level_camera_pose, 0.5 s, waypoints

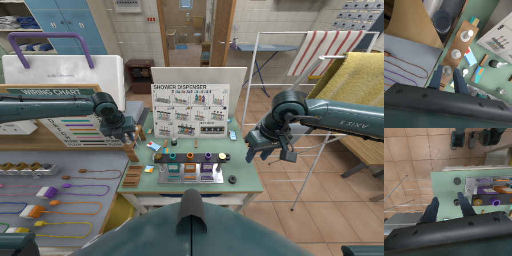R 222 379 250, 0 100 0, -98 0 -19, 46. L -284 425 377, -6 98 19, 96 0 27, 26. Base. Head 0 44. Camera 564, 0 69 72, 100 0 0
R556595313500600500402500481046 L429606344494598519596500527026 B500500500 E500500

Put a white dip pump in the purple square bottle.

R555595312500600500402500481046 L429606344494598520596500526007
